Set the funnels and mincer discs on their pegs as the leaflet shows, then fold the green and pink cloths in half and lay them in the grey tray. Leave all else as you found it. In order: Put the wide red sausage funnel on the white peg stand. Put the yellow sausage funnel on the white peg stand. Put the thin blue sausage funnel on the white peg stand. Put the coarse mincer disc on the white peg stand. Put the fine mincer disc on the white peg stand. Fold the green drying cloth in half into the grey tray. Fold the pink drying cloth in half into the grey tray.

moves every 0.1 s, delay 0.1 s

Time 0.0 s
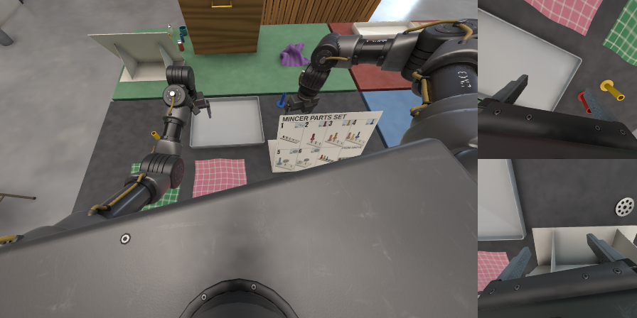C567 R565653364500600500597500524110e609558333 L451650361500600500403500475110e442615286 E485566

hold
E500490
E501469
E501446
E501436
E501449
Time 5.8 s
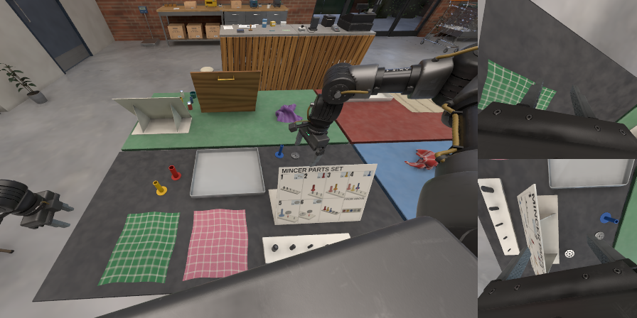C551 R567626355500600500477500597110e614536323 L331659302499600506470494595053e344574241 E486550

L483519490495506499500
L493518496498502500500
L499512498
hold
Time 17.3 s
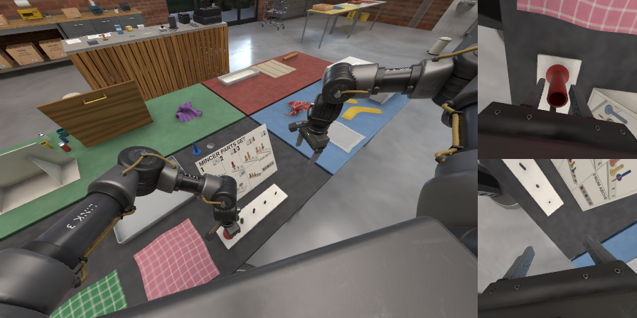C551 R567626355500600500477500597088e614536323 L488685298500600500445501583048e436585306 E486550

R499499499500500500469
hold
hold
R502500503 L500495500
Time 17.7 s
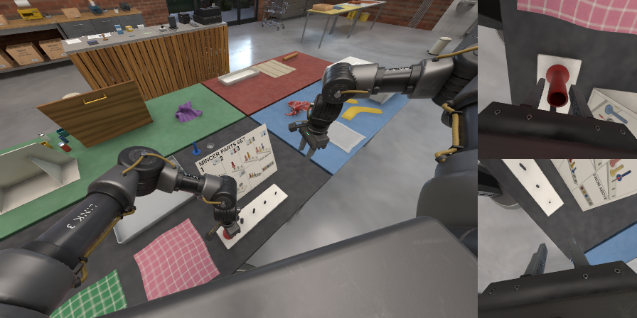C551 R567626354500600500477500597042e614536323 L488685298500600500445500583048e436586306 E486550

R504500509 L500488500
R508500518 L498475501e498481506
R512500528 L495462502e495469509
R513500531 L484458508500501501500
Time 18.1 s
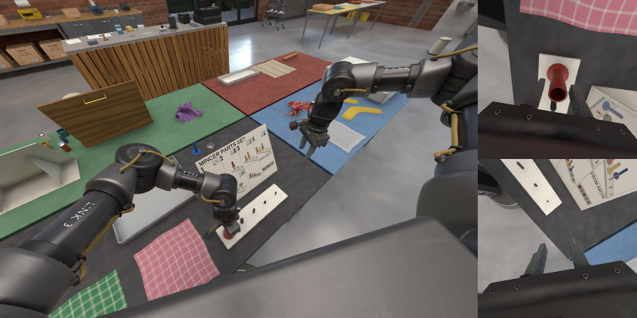C551 R568626358500600500477500597042e614536324 L488681298500600500445500583048e436582307 E486550

R510500526 L469467515500503500500
R506500516 L455481521500505500500
L448492524500506500500
R499499501 L447497525500506500500
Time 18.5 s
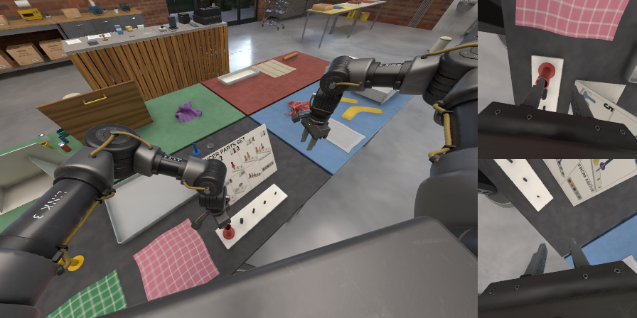C551 R573626368500600500477500597042e611536325 L477668303500600500448500585048e424570310 E486550

L447499525500506500500
L447499525500506500500e455487489
L448499525500506500500
L448499526500506500500
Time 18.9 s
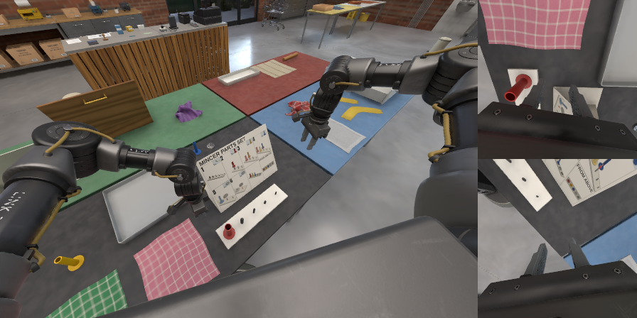C551 R573626368500600500477500597042e611536326 L457667313500600500455500589048e405566307 E486550

L447499526500506500500
L446499526500506500500
L447499525500506501500
L448499525500506501500e479491489
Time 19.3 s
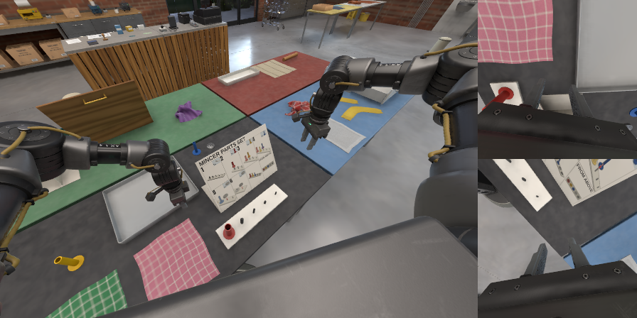C551 R573626368500600500477500597042e611536326 L436667324500600500463500593048e392562301 E486550

L448499526501506500500e483492492
L449499525501506500500e486493493
L449499525500506500500
L457499521500505500500
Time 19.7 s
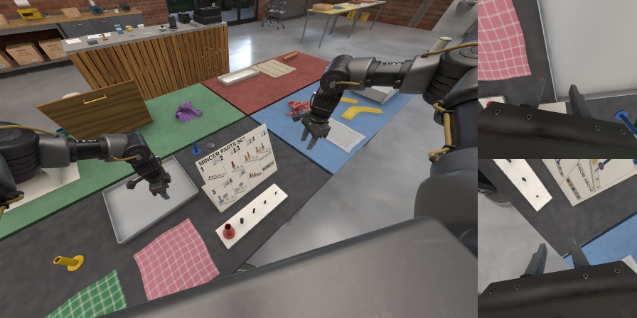C551 R573626368500600500477500597042e611536326 L416666334500600500471500596048e384559297 E486550

L468499515500504500500
L482499508
L493499503
hold
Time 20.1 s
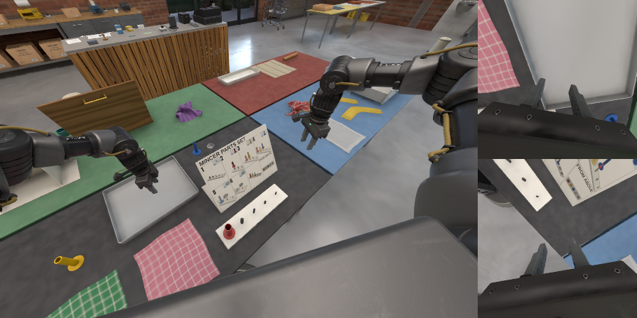C551 R573626368500600500477500597042e611536326 L402666340500600499476501597048e382559296 E486550

hold
hold
B500500501
B504500508
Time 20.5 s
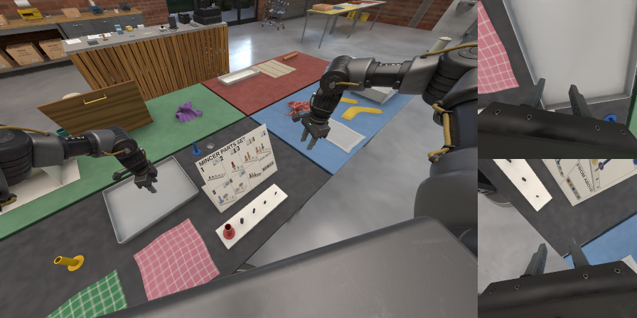C551 R573626368500600500477500597042e611536326 L402666341500600500476500597048e382559296 E486550

B512500522
L499501501 B521501540
R496501504 L497503502500500500500 B527501556
B532502566
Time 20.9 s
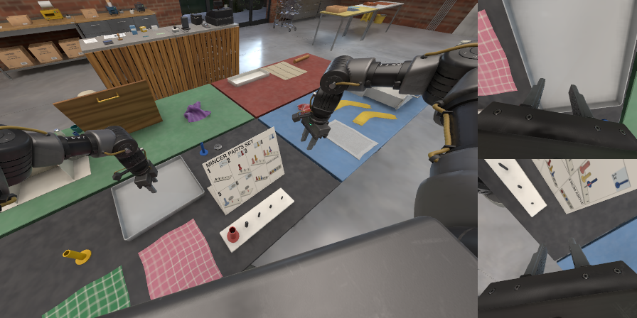C551 R572626369499600501477499597042e612536323 L401665341499600500476500597048e382559298 E486550

R495500502 L496502500 B537503573
R497499500500499500500 L497500499 B538503575
B536503571
B533503565
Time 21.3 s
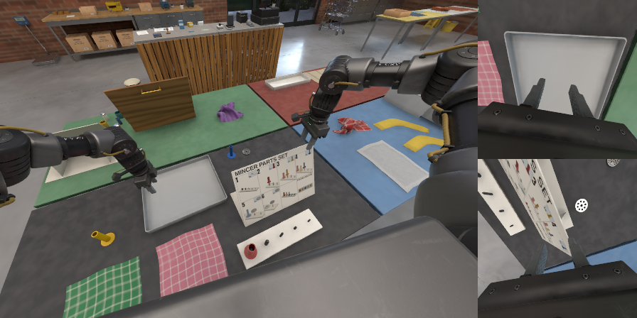C551 R573626368500600500476500597042e614536320 L402666340500600500476500597048e385558296 E486550

B528502555
R502499497 L501499499 B522502542
L502499499 B514501527
B506501512
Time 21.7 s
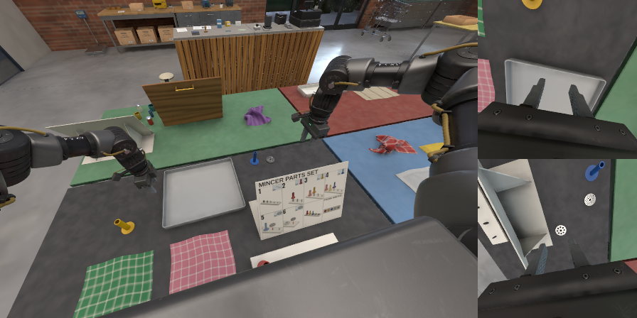C551 R573626368500600500476500597042e613536323 L402666340500600500476500597048e383558295 E486550

R504499496 L504497499 B501501511
B500501524
R500499499 L500499499 B500501543
B500501557
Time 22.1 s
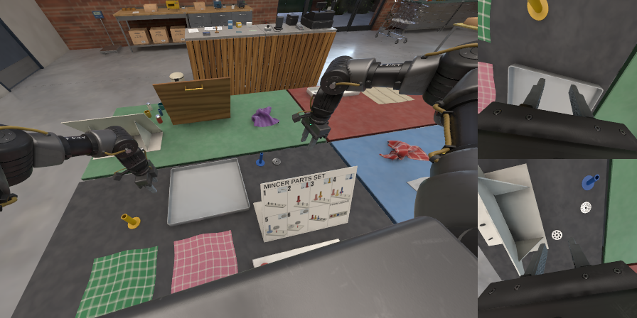C551 R572626368499600500476499597042e611536324 L401665341499600500476500597048e382559299 E486550

R493499503 L494503500 B500501563
L496501499 B500501563
B500501556
B500501541
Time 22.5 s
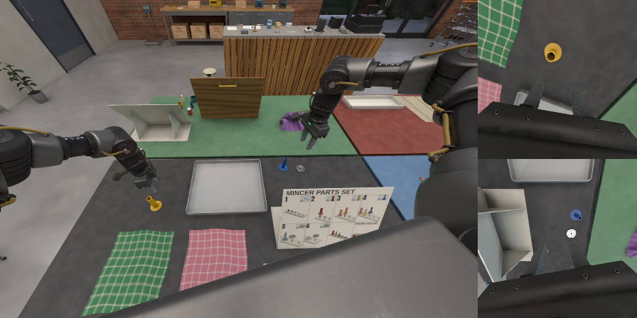C551 R573626368500600500476500597042e615536323 L402666340500600500476500597048e385558298 E486550

L504498500 B500501523
R503501500
R503501500500501500500 L503500502
hold
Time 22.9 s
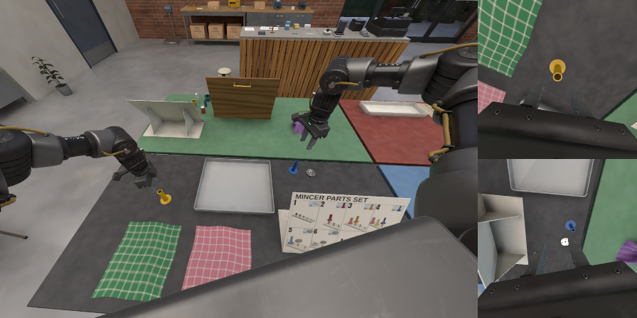C551 R573626368500600500476500597042e611536326 L402666341500600500476500597048e382559296 E486550

R500500499500500500500
R499499499
hold
hold
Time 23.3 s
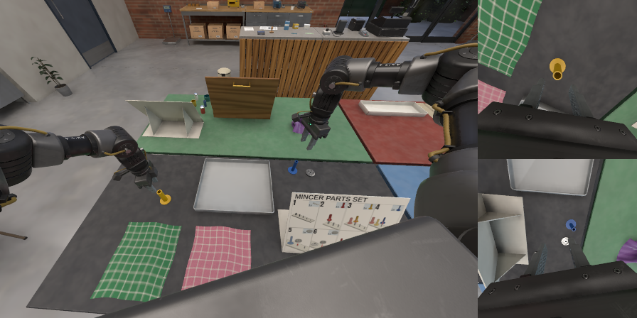C551 R573626368500600500476500597042e611536326 L402666341500600500476500597048e382559296 E486550

hold
L500507500 B500500500
L500516500
L500528499e505527501
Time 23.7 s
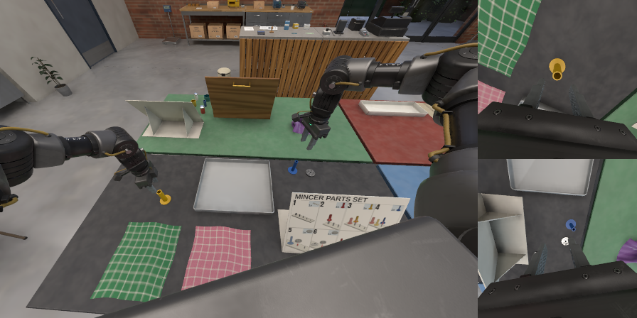C551 R573626368500600500476500597042e611536326 L402668341500600500476500597048e382559296 E486550

L500535500e507533500
L500540499
L500539500
L500532500
